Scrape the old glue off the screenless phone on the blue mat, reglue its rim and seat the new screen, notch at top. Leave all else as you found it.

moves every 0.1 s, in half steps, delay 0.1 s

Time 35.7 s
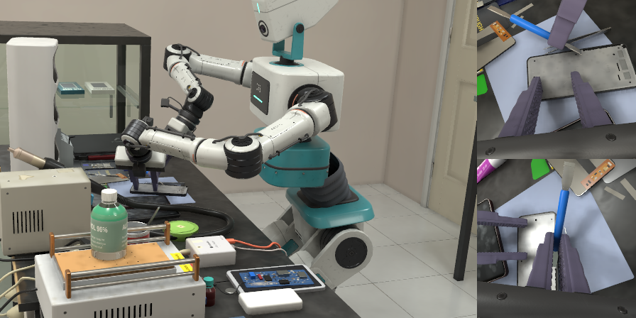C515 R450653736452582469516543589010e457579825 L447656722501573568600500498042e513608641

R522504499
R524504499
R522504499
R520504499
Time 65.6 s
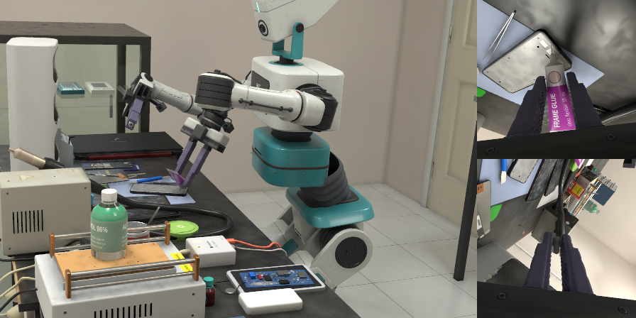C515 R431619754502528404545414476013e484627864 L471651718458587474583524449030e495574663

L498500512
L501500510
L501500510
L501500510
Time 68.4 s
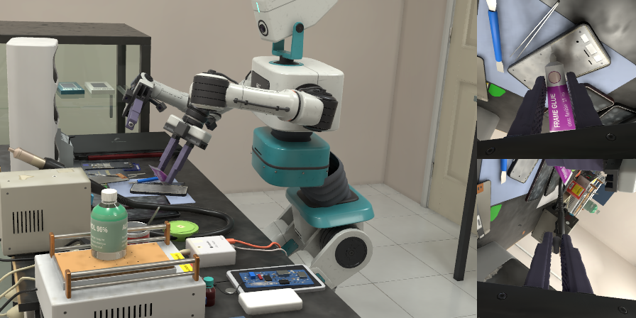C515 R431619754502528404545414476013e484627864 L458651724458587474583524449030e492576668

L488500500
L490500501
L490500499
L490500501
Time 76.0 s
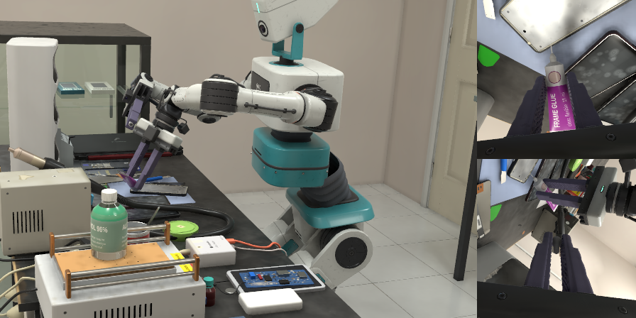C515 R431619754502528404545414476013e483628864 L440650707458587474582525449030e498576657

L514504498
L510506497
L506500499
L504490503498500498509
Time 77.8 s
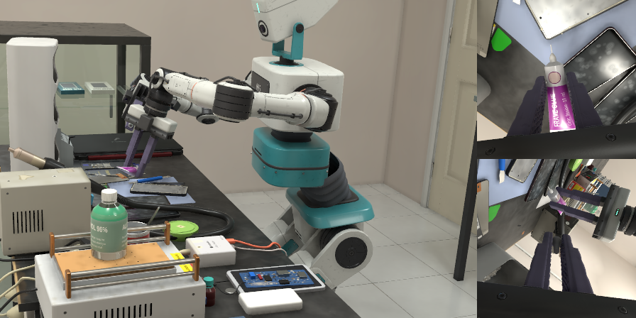C515 R431619750502528404544414476013e481629860 L438639704472596507592529474030e509579644

R499510449 L472476510565476483500
R501510450 L474478510559478486500
R499508449e484502471 L482480512540484490500
R499508449 L490484511523492493500
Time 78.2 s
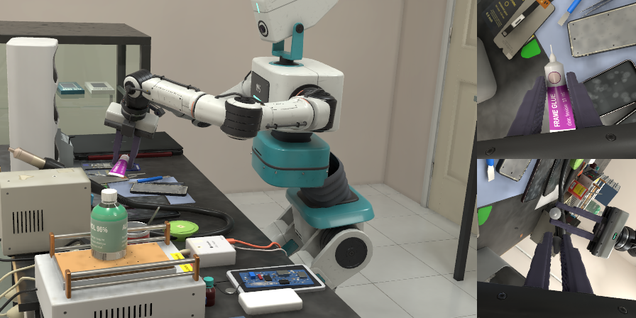C515 R431622738501529404544414475013e477630854 L432634706479586546597523503030e512587640

R501510452 L496486514510496497500
R501510452502502500500 L498488514
R500506460 L500488512
R500504472 L501490510500500500500
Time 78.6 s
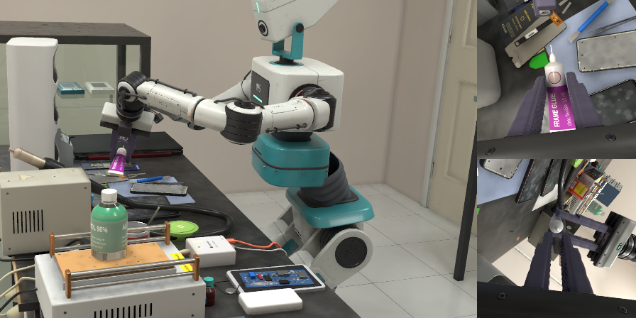C515 R431623727501530404544414474013e474631846 L431631709479583551598520507030e511587641

R500502486 L501494506
R501502496
hold
hold
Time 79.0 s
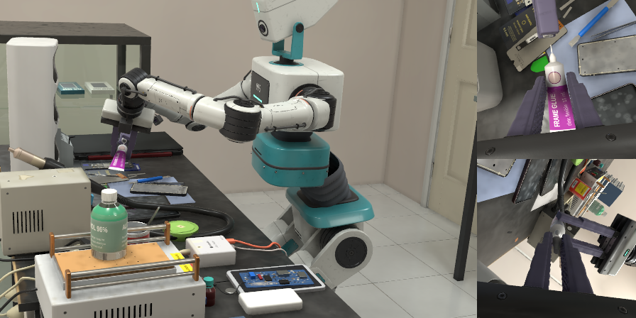C515 R431624725500530404544414474013e473631845 L431630710479583551598520507030e511586641

hold
R501502494502500500500 L500500500499504490500
R500502486504500501500 L500500500501508480500
R501504482504502501500 L500500500501512468500
R503502480504502501500 L502500500498514459500
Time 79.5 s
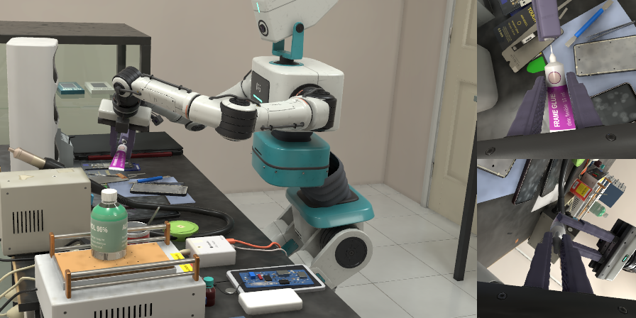C515 R431624723500531405545415472013e472630843 L431630710491585553600509503030e504586648

R503502482504502501500 L502500502497514461500
R500504486504500501500 L502500500498512469500
R501504490 L502500500499508482500
R501504490 L502500500499502492500
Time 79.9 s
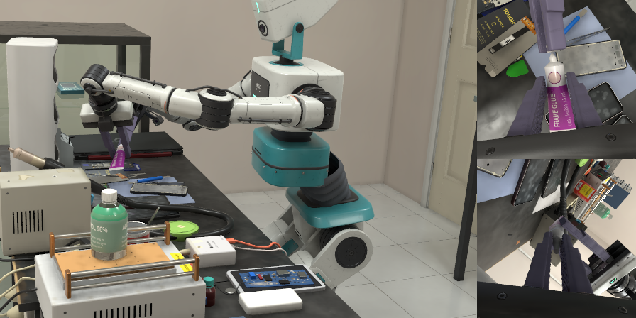C515 R432625719499534406545416470013e471629841 L432630710517584552599484494030e494584662

R501502490
R499502490
R499502494
hold
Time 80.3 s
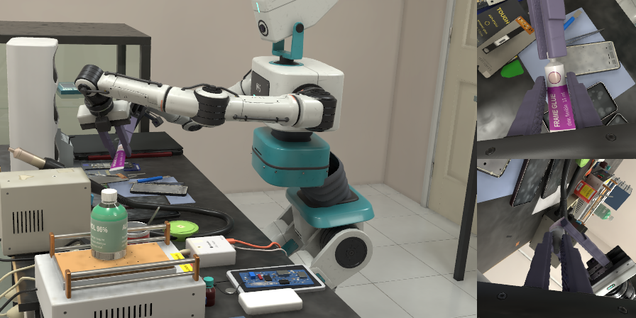C515 R432626717500534406545416469013e470630839 L432630710520583551598481493030e492584665

hold
hold
R500502500500506486500 L500500500500500500506
R500502500501512466500
R500500500500520441500e495492503
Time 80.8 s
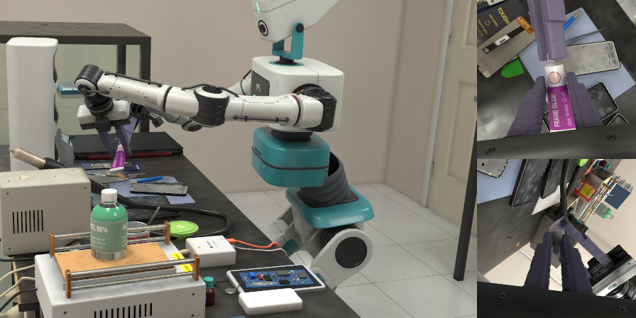C515 R432626717499534406537413468013e470630839 L432630710520583551598481493030e492584665

R500500498499528421500
R500500500501534409500
R500500500500534403500
R500500500500534403500 L500500502500500502500
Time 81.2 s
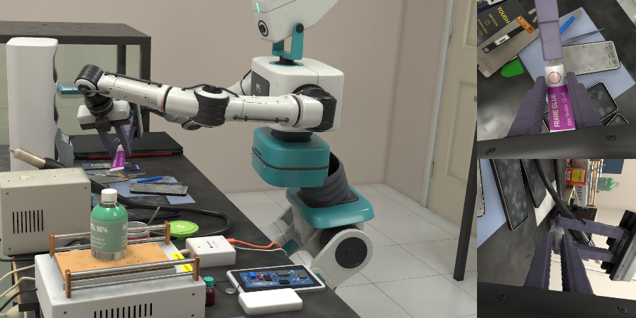C515 R432626717499534406472410467013e470629840 L432630710520583551598481493030e492584665

R500500500500534403500e497490506 L500500500501500504500
R500500498500536403500 L500498500501498506500
R500500498502536403500 L498500500501496510500
R500500500500534401500 L498500502500496514500
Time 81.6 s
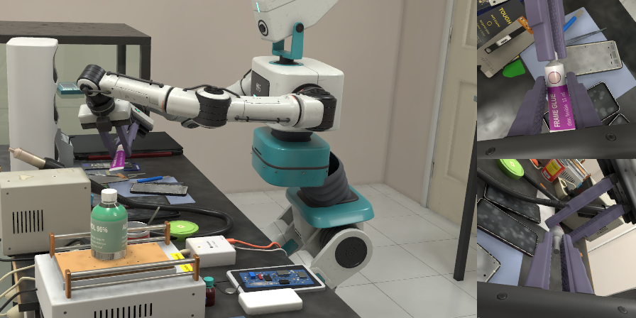C515 R432626717499534406412455485013e469627841 L432630710516584551599485494030e495584660

R500500500500534401500 L498500500499494518500e529498456
R502500498500536403500 L500500500501492522500
R502500498500536403500e495488507 L500498500503490525500
R500500498500534403500 L498500500503490525500
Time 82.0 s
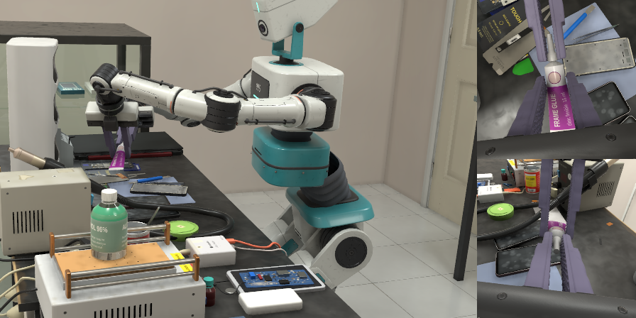C515 R432626717499534406405528511013e469625842 L432630710500586552600500499030e503585649

R500500500500534403500 L498500500501490524500
R502500500500536401500 L498500500500490526500
R500500500500536403500 L498498500500490526500e542500464
R500500498500536403500 L498498500500490526500
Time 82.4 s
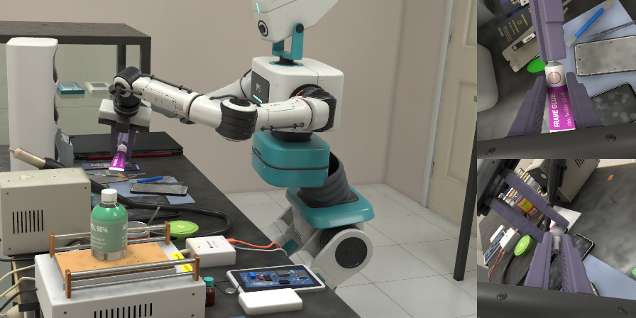C515 R432626717500534406446579529013e468624843 L431630710481584551598518506030e510587642

R500500500500536403500e495486507 L498498500500490526500
R500500500500536403500 L498500500500490526500
R500500500500536401500 L498500500500490526500
R500500500500536403500 L498498500500490526500
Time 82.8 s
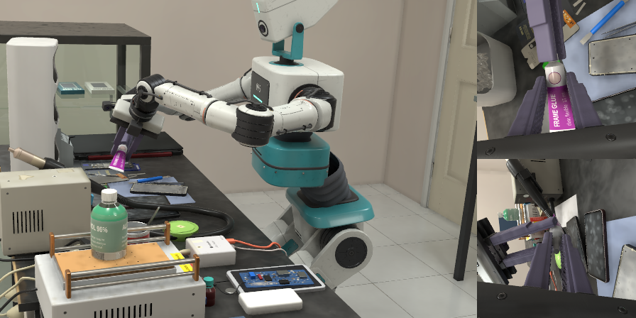C515 R432626717500534406532589532013e467621844 L431630710457576548590541515030e521588633

R500500500500536403500e497486508 L498500498501490524500
R500500500500536403500 L500500500501492520500
R500500500500536403500 L500500500501494518500
R500500500500536403500e497482510 L500500500500496514500
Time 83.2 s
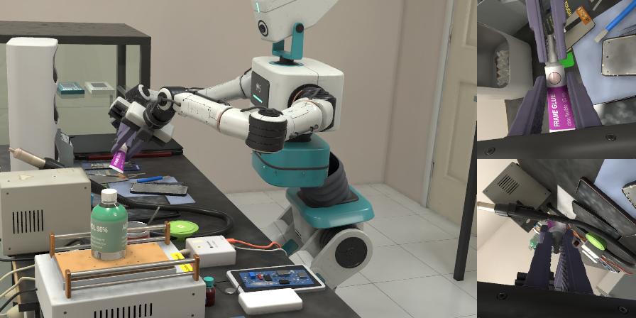C515 R432626716500534406590541514013e466618845 L431630710441567545580556521030e528590630

R500500500498536403500 L500500500500496512500
R500500500500534405500 L500500500
R500500500501532411500 L500500500499498504500
R500500498500524433500e493474505
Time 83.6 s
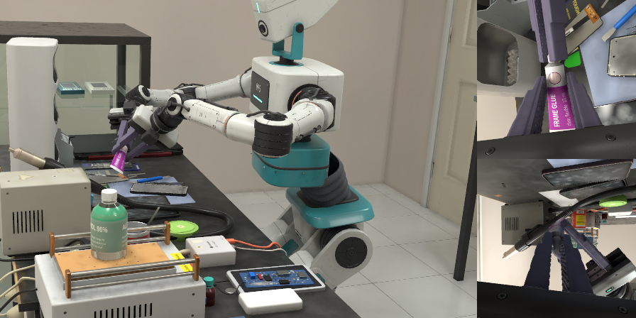C515 R432626716500534406595470489013e465614846 L431630710435562544575562523030e529591629

R502498498498516455506e488444512
R500500500499508478500e490448511
R500500502501502492514 L500498500500500502506
L500500500
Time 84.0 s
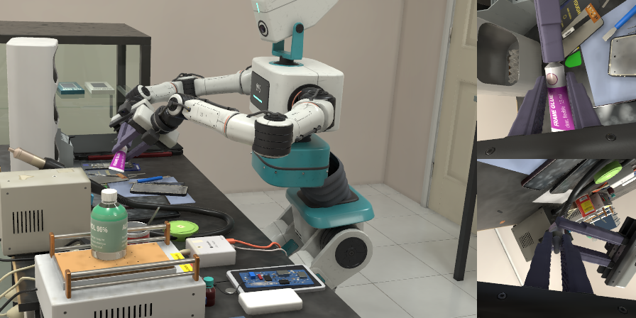C515 R432626716499534406580444480024e464606848 L430630710434562543574563524028e530591629

hold
hold
L500500500500500500506
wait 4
R498496512
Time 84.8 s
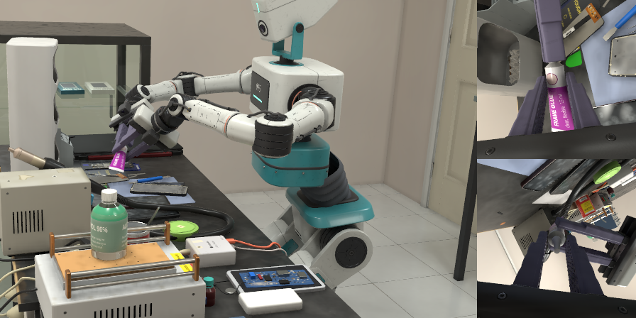C515 R432626716500534406580444479027e464606848 L431630710434561543574563523028e530591629

R498490526
R500484544500500502500
R500484557503496508540 L498500500
R489496549516484533540 L494504497499500496500
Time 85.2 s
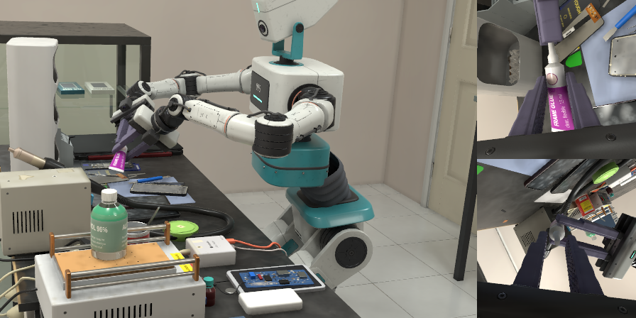C515 R432624724499534406581445479027e466605853 L430630710434561543574563523028e530591629

R479510533530470559540 L488510496500498488500
R472518524536460572540e490484486 L477518493499496478500e463484519
R472524524538454576540e478464469 L466526487496496469500e443480528
R475528523540446572520e477456462 L458534486494496459500
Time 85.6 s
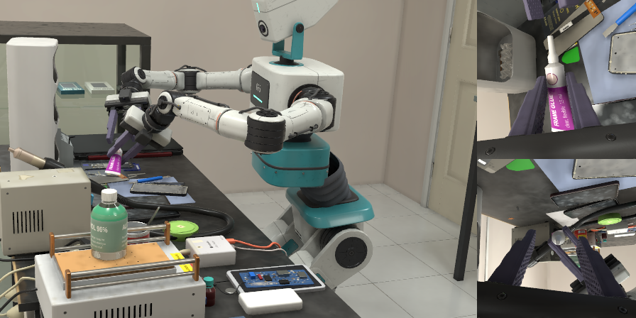C515 R426627732501557418600498499078e464599851 L425634708444572541583551524028e522589633

R477524521541442568500e478464456 L454538485495496453500
R479526519536442560500e479470452 L454536485494494455500
R481524518533442553500e482472455 L456532486494494459500
R486524516534440547500e484474455 L460530486495494463500
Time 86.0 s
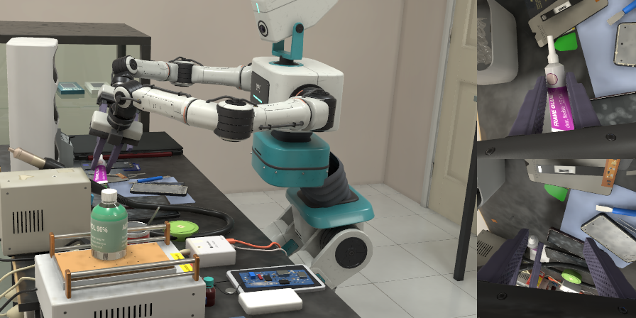C515 R421632737501578438581536547079e460592842 L415641705472589537595520525028e503587649

R488524516532438541500e485474449 L464530487496494469500e461500547
R488526514533434539500e490478446 L467534487495496475500e447508587
R490526513535424537500e489476438 L469534493496500483500
R490530517538418534500 L478542497497500492500
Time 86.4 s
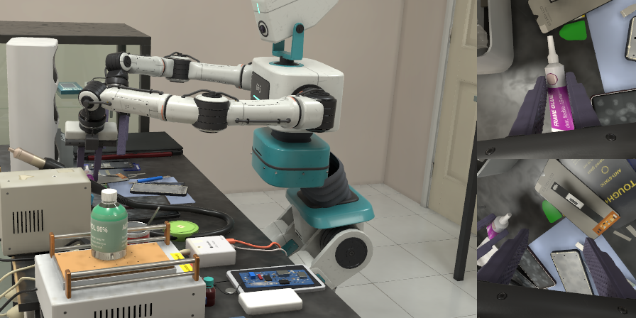C515 R419638740502592461533536587079e457587830 L409649703489593535596501527028e490588668

R492530515538414528500 L483538491498498498500
R494530513537414522500 L489530494
R496530514534422515500 L492524497
R499524510529434510500 L496518499
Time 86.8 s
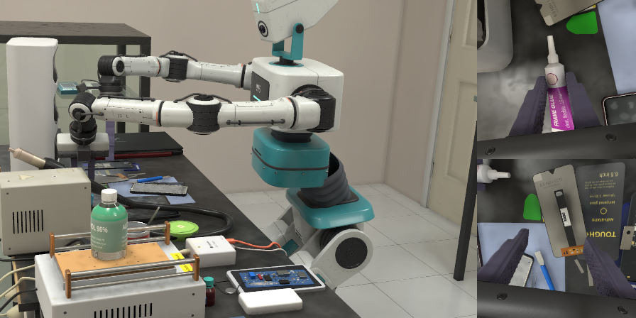C515 R417645744502599489468511594079e456585814 L406656702490593534596500528028e488592674

R499516506520454505500e504490460 L498516500
R497510504512474504500 L500514500500500500512
R498504502506488503500
hold
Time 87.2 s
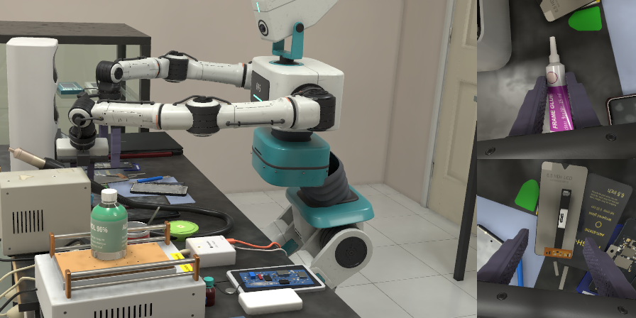C515 R417647744500600500446500584079e457583808 L406658702490593534596500528027e488593675

hold
R500500500
hold
hold
hold
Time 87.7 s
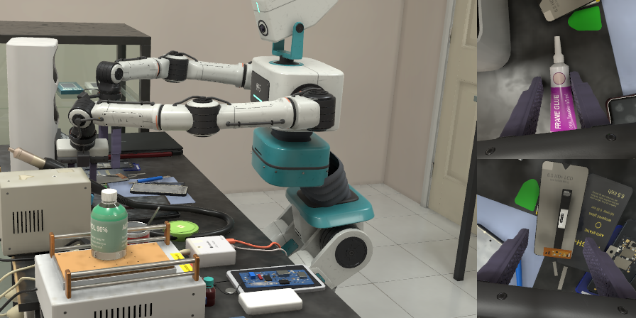C515 R417647744500600500446500584079e457583808 L406658702490593534596500528040e488593675

R504512503 L500486500
R507524505 L502470498
R511534508 L514452486
R513538508500498500500 L532438474504496499540
